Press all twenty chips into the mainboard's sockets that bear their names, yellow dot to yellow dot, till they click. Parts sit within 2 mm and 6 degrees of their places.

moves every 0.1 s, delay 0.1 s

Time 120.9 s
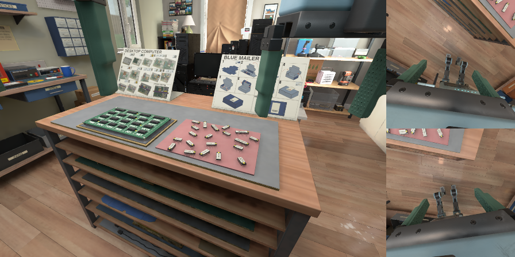C529 R536520297499600501600501498110e598498266 L463512293501600500600499499110e401494265 E501529

hold
B503501497
B511504491
B522508482
B534511473
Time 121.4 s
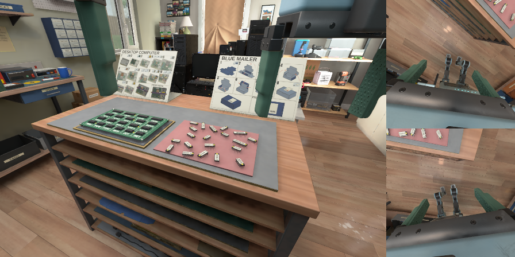C529 R536520297499600501600501498110e598499266 L463512293501600500600499499110e400495264 E501529

B544514465
B552516459
B557517454
B561518451
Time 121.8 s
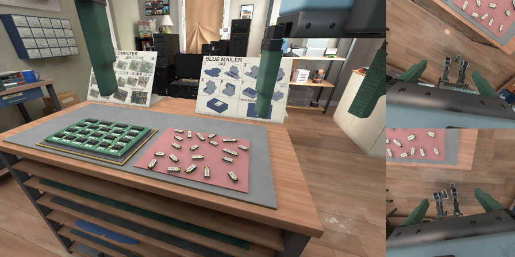C529 R536520297499600501600501498110e598498265 L463512293501600500600499499110e401494261 E501529

B563519449
B562519450
B559518452
B555516456
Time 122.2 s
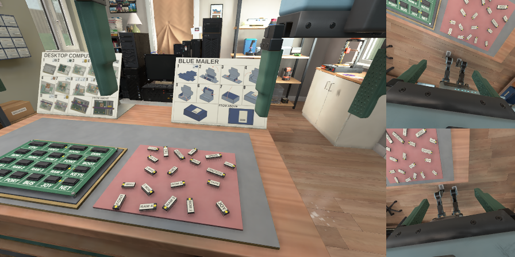C529 R536520297500600501600501498110e598498264 L463512293501600500600499499110e401494260 E501529

B548514461
B539512468
B529509476
B518506485
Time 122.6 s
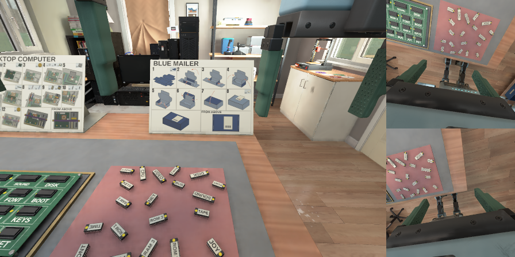C529 R536520297499600501600501498110e598498264 L463513293501600499600499499110e401494262 E501529

hold
hold
hold
hold
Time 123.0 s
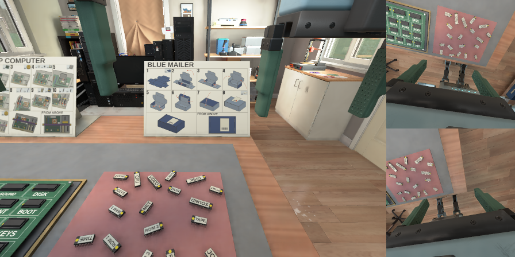C529 R536520297499600501600501498110e598498266 L463512293501600500600499499110e401494266 E501529

hold
hold
hold
hold
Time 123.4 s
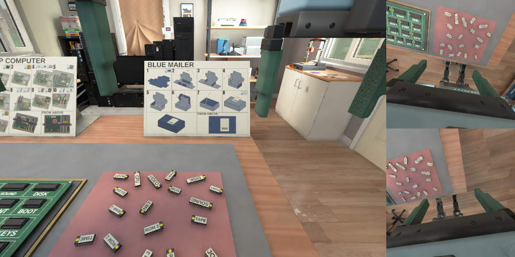C529 R536520297500600501600501498110e598498266 L463512293501600500600499499110e401494265 E501529

R500498500e499504505 L500498500
R500491499e498506511 L500492499e500492498
R500483499e497496508 L500483499e501483497
R500477499501500500500e497483501 L500476499501500500500e502478496
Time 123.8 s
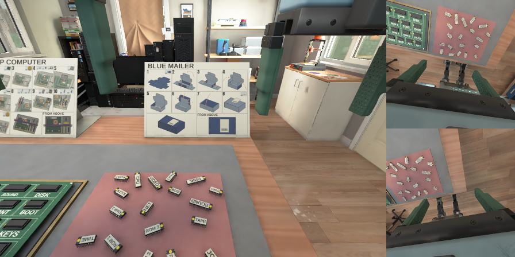C529 R536519298499600501600501498110e598502268 L463512293501600500600499499110e401495265 E501529

R500473499e496477497 L500472499e504476495
R500475500e496478496 L500475499e503478496
R500479500e498480497 L500480500e502480497
R500481501e498480497 L500481501e501480497
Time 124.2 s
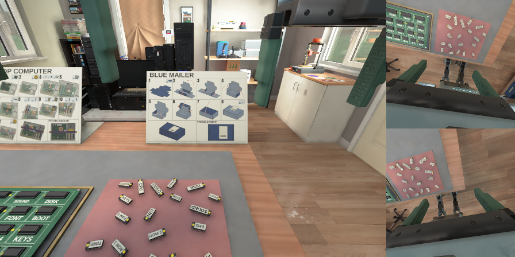C529 R536517300499600502600501498110e597502271 L463510295501600501600499499110e402494266 E501529

R500481501e498480497 L500480501e502480497
R500483501e499482498 L500483501e501482498
R500489501499500500500e501484499 L500489501499500500500e499484499
L500497502e498491500
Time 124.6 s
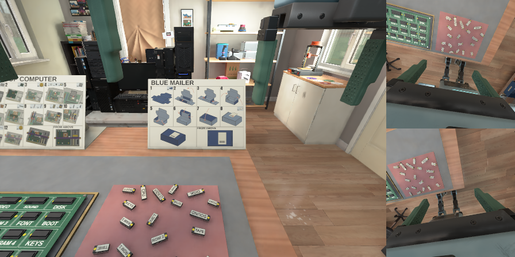C529 R536518302500600501600500498110e596503272 L463511298501600500600499499110e403495267 E501529

R500501501
hold
L500498499
hold
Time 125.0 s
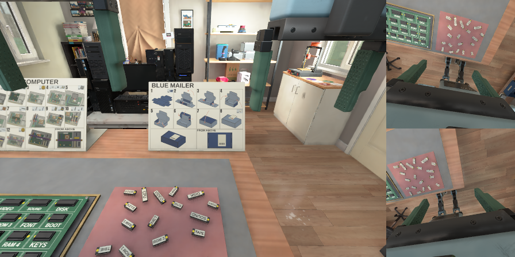C529 R536521303500600501600500498110e596503272 L463513299501600499600499499110e402495268 E501529

R501500500
R504504500
R510509500
R520515500
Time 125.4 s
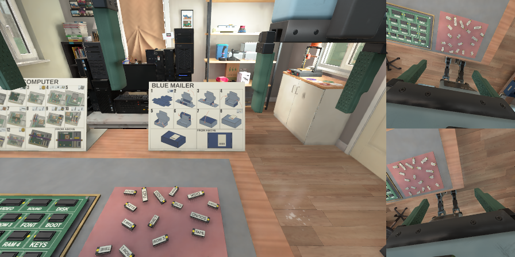C529 R537522303500600501600500498110e597503272 L463513298501600500600499499110e402495268 E501529

R528521499
R536525499
R540525499e535520485
R542522499
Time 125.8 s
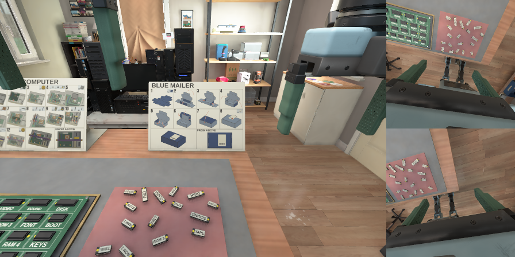C529 R550531303500600501600500498110e608510270 L463513298501600500600499499110e402495268 E501529

R542518499
R542514500
R540510500
R535507499e519509481
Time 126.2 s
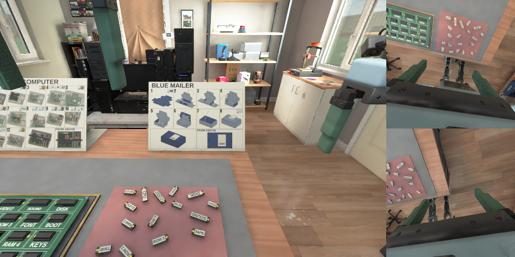C529 R568539303499600501600501498110e622519262 L463513298501600500600499499110e402495268 E501529

R528504499e514503483
R519501500e508501489
R511500500e504499493
Re501498497
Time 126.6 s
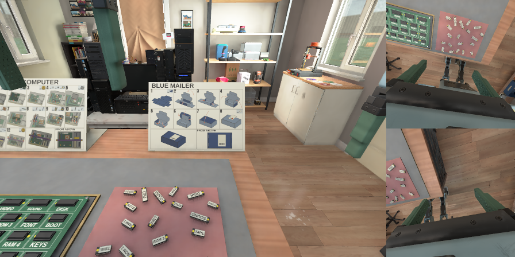C529 R579540303499600501600501498110e628522255 L463513298501600500600499499110e402495268 E501529

R501499500
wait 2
E504502
E523511
E554525
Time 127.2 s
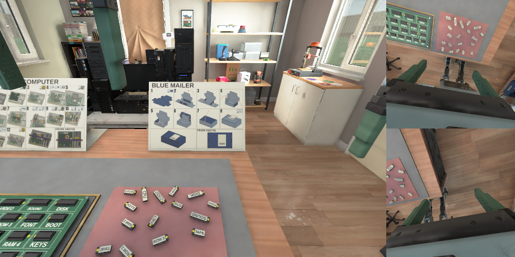C529 R580540302500600501600500498110e628521254 L463513299501600500600499499110e403495268 E501529

E587540
E610550
E614552
E600545
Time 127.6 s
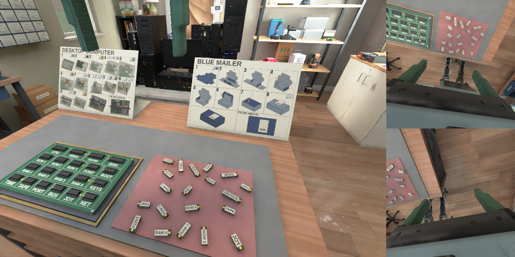C537 R599537276500600501595500468110e631518215 L486510307501600499595499469110e419491296 E518537

E568531
hold
hold
hold
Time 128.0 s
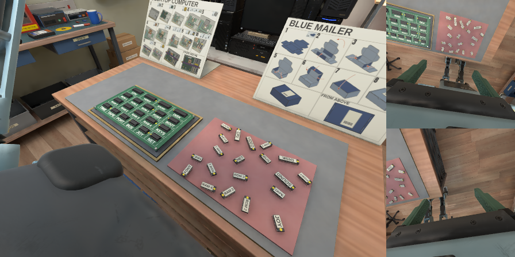C546 R609534240500600501578500437110e618515173 L514506309500600499579499438110e447488321 E538546

hold
hold
hold
L501505502500500500460
L503511504500499500460
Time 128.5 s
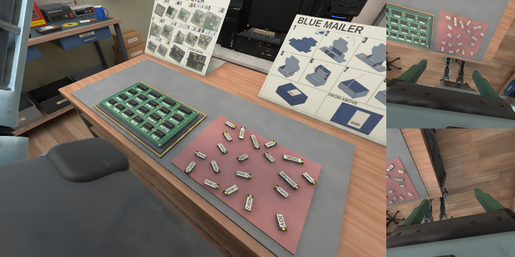C547 R609533239500600501577500436110e617515171 L515506308500600499578499437110e449488322 E539546

L506521508500497500460
L509531511500496500460
L511541514500495500460
L513548517500494500460e500519513
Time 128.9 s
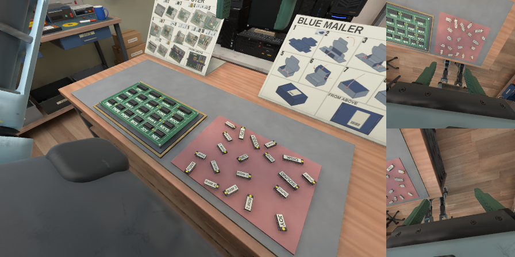C547 R609533239500600501577500436110e617515171 L518517312500600499580499440059e449492325 E539546

L514551518500494500472e501520513
L513550518500495500500e503521513
L514550518500494500500e504521512
L514551518500494499500e505522511
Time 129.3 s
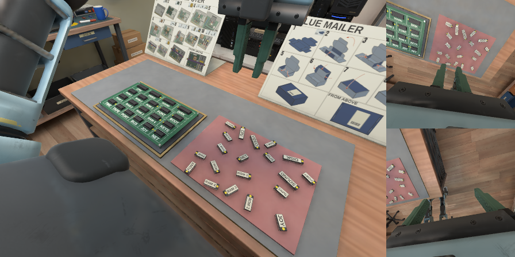C547 R609533239500600501577500436110e617515171 L524539320500600499585500447024e450501331 E539546

L514550517500494499500e506522510
L513550517500494500500e508522509
L514550517500494500500e511523508
L514550518500494500500e511523507
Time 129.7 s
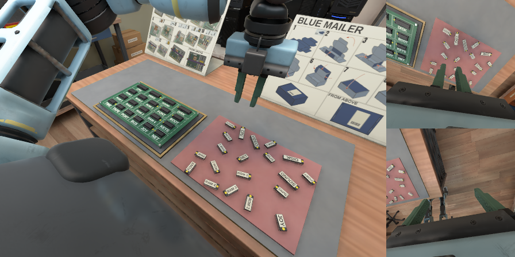C547 R609533239500600501577500436110e617515171 L530561327500600499590500456024e453510335 E539546

L514550518500494499500e511523506
L514549517500494499500e511523505
L512544515500495500500e512520503
L510535513500496500500
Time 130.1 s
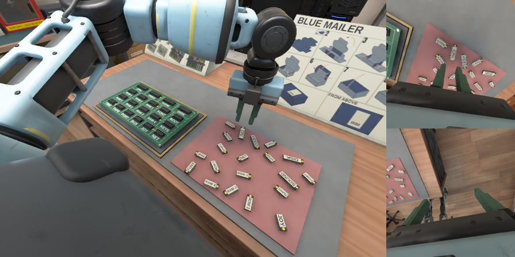C547 R609533239500600501577500436110e617515171 L536583335500600499593500464024e458520338 E539546

L507524509
L504514505501498499500
L501507502
hold
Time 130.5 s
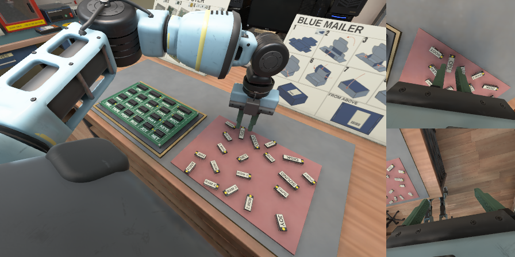C547 R609533239500600501577500436110e617515171 L538592338500600500595500467024e462526338 E539546

hold
hold
L500505501
L500510502500501501500
L500512501
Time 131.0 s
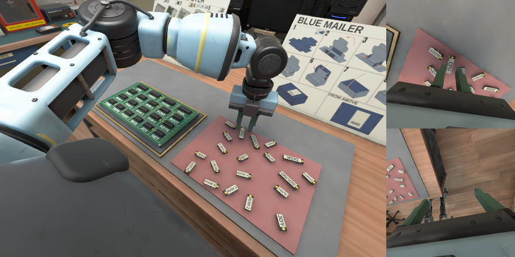C547 R609533239500600501577500436110e617515171 L538594338500600500595500467024e462527339 E539546

L501510500
L500507500
L500504500500499500485
hold
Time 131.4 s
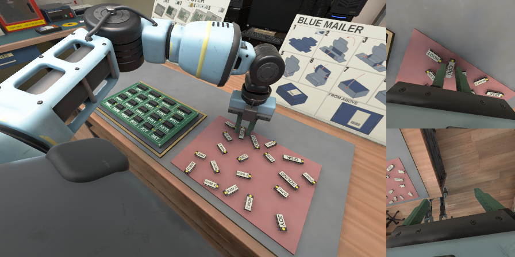C547 R609533239500600501577500436110e617515171 L538598339499600500594501467024e463529339 E539546

hold
hold
L499502499
L500493500
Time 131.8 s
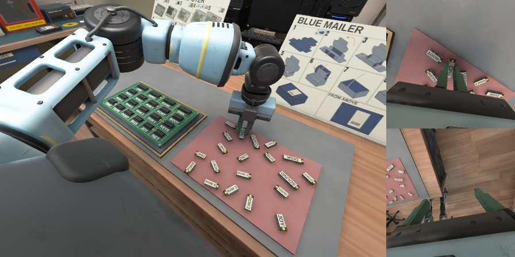C547 R609533239500600501577500436110e617515171 L538598339499600500595501468014e463529339 E539546

L499485501500500500495
L495478503500499500500
L490476507500496500500e489487500
L481478513500492500500e480486501
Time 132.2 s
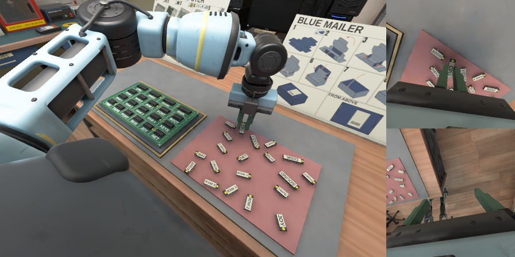C547 R609533239500600501577500436110e617515171 L537591339499600500595501469013e461527339 E539546

L471484519500489500500
L461491526500485500500
L455496530500483500500
L453499532500482500500e458503502
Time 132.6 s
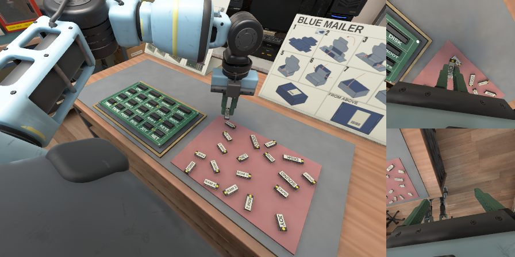C547 R609533239500600501577500436110e617515171 L523584349500600500599500487013e449523340 E539546

L453499532500482500500e459501499
L453500532500482500500e461502497
L453501531500481501500
L454499532500481501500
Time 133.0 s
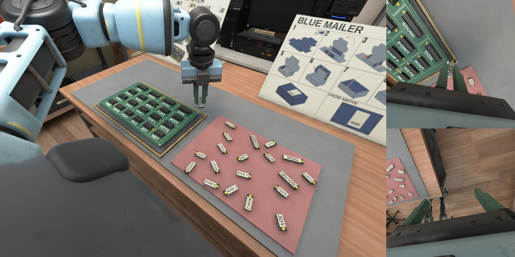C547 R609533239500600501577500436110e617515171 L502585363500600500599500515013e431524340 E539546

L453500532500482500500
L453500533500482500500e471506493
L453500532500482500500e475505493
L454500532500482500500e478505493
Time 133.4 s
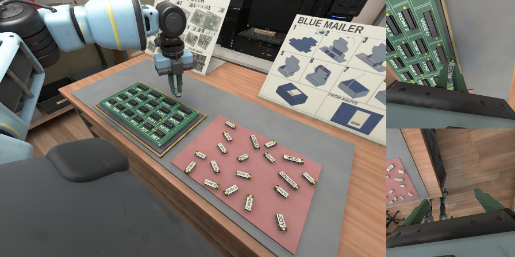C547 R609533239500600501577500436110e617515171 L482584376500600499591500541013e417528338 E539546

L453501532500481501500e483503494
L453504532501481501500
L455507531501482500500
L460509528500485500500
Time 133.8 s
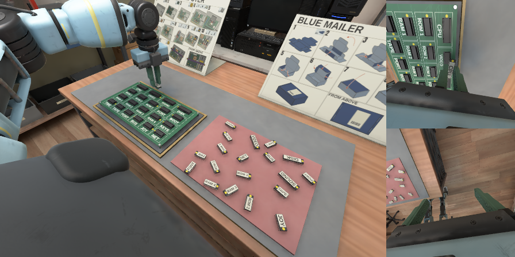C547 R609533239500600501577500436110e617515171 L461586390500600500576501565013e409529335 E539546

L467510523500487500500
L477508516501491500500
L486506510501495501500
L494502505500498501500
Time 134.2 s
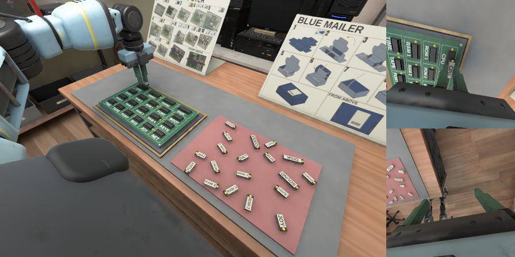C547 R609533239500600501577500436110e617515171 L448589399500600500564500577013e406533334 E539546

L499501502500499500500
hold
L500500499
hold
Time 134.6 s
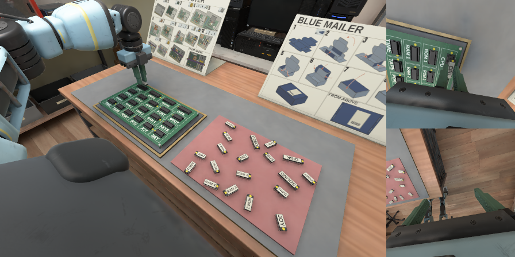C547 R609533239500600501577500436110e617515171 L447590400499600500563501578013e407533334 E539546

hold
L498501500
L496502499500500501500
L497504499
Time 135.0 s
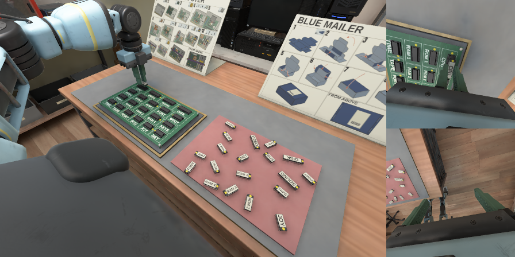C547 R609533239500600501577500436110e617515171 L447590399499600500563501578013e406533334 E539546

L498506500
L499507500
L500508500
L500510500
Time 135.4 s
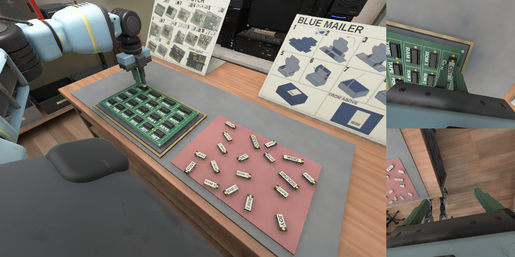C547 R609533239500600501577500436110e617515171 L446593399498600500563501578013e406534334 E539546

L500513500e501500500
L500516500
L500517500500501501504
L499511500
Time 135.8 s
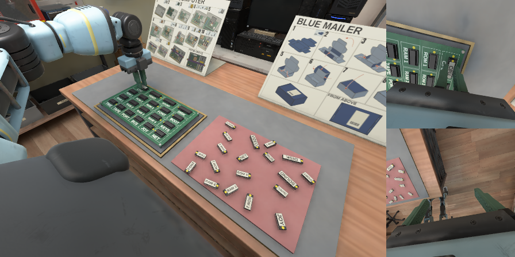C547 R609534239500600501577501436110e617515172 L446594400499600501563500578014e406534335 E539546

L499504500
L500501500
L500500500499500500514
L500500500500500500500
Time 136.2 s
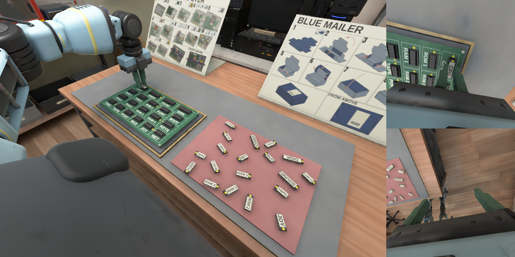C547 R609533239500600501577500436110e617515171 L446594399498600500563501578020e406534334 E539546

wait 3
L500500500
hold
hold
L500493500500500500496
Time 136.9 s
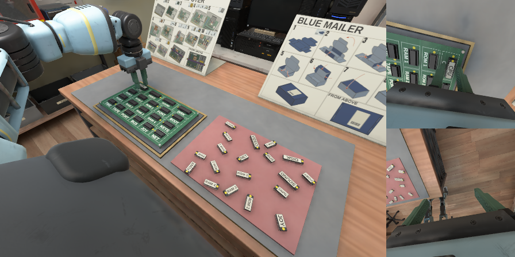C547 R609533239500600501577500436110e617515171 L446594399498600500563501578028e406534334 E539546

L501487499
L504484497500501500500
L509486493500503500500
L520489486500505500500
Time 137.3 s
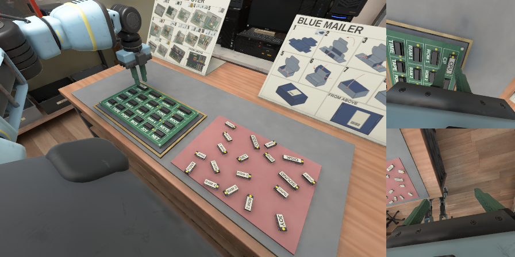C547 R609533239500600501577500436110e617515171 L447589398498600500564501577024e406533334 E539546

L529492479500507500500
L538495473500509500500e506493502
L543498469499511500500
L547499467499512500500
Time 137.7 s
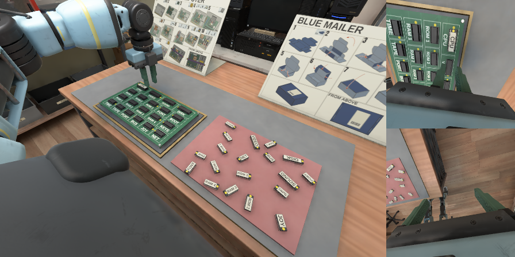C547 R609533239500600501577500436110e617515171 L461586389498600501572501569024e406531334 E539546

L546500467499511500500
L547500467500511500500e521493507
L546501467500511500500e524491507
L546500467499512499500e527491507
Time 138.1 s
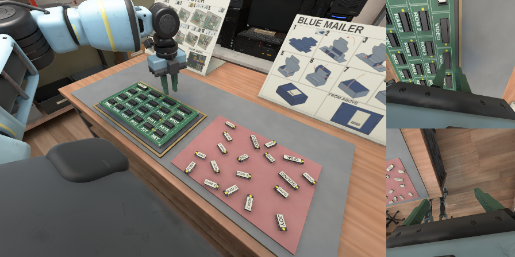C547 R609533239500600501577500436110e617515171 L482585374498600501583501555024e414528336 E539546

L546500467499512499500
L547500467500511500500
L547500468500511500500
L547500468499512500500e538495504
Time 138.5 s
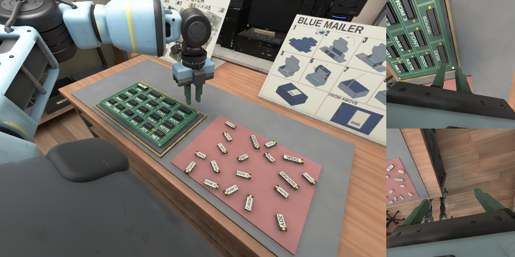C547 R609533239500600501577500436110e617515171 L502585360499600501592501540024e426525339 E539546

L546501468499512499500e540494502
L546501467500511499500e541495500
L546502467500511500500e543495497
L547505468500511500500
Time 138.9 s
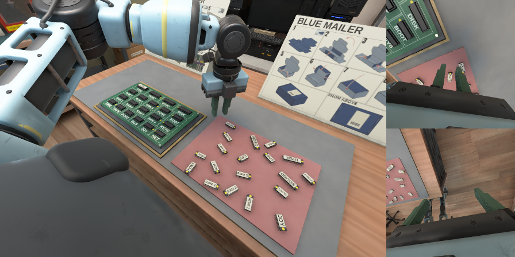C547 R609534239500600501577500436110e617515171 L522586346499600500597501524024e444523340 E539546

L546509469500511499500
L540512472500510499500
L533514476500508500500
L523511484500506500500e523505494
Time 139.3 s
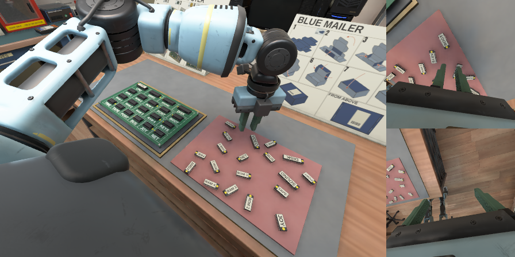C547 R609533239500600501577500436110e617515171 L541590333499600500600501508024e463524338 E539546

L514508491500504499500e513502496
L506504496e506500498
hold
hold
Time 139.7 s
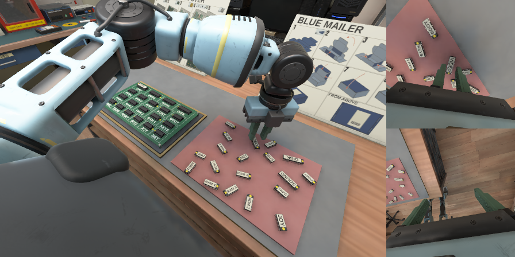C547 R609533239500600501577500436110e617515171 L546593329500600500600500504024e470525336 E539546

L500500500
L500501500499500500497
L500505500
L499509501
L500511500
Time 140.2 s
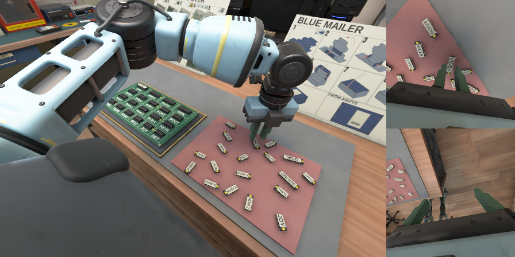C547 R609533239500600501577500436110e617515171 L546594329500600499600500504021e470526336 E539546

L500510500
L500507500
L500504500500500500488
hold
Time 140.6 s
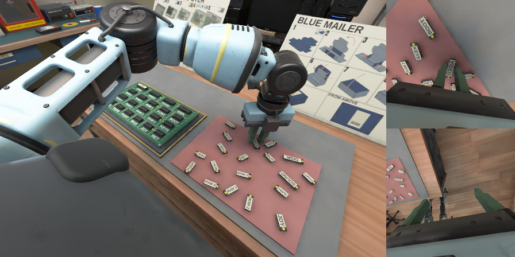C547 R609533239500600501577500436110e617515171 L546598329500600499600500504021e470528336 E539546

hold
hold
hold
hold
hold
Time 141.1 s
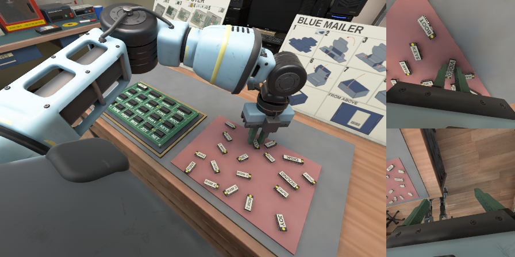C547 R609533239500600501577500436110e617515171 L546598329500600499600500504019e471528336 E539546

hold
L500499500
L500492500
L499485501
L495480503500498500500
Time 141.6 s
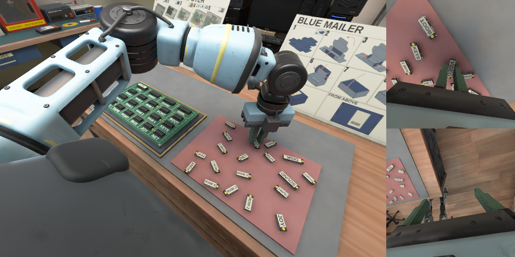C547 R609533239500600501577500436110e617515171 L546597329500600499600500504015e470528336 E539546

L489479507500496500500
L479482514500494500500e478487504
L469487521500492500500
L460492528500488500500
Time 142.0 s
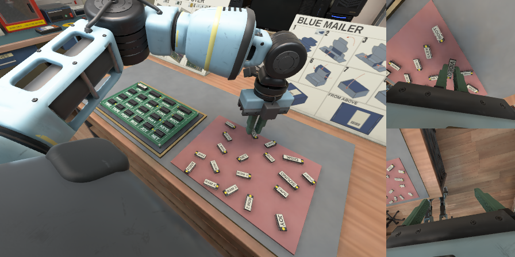C547 R609533239500600501577500436110e617515171 L541589333500600500600500509015e465523337 E539546

L453497532500486501500
L450499534500486501500e453501505
L450500534500486501500e452502502
L451499533500485500500e456504500
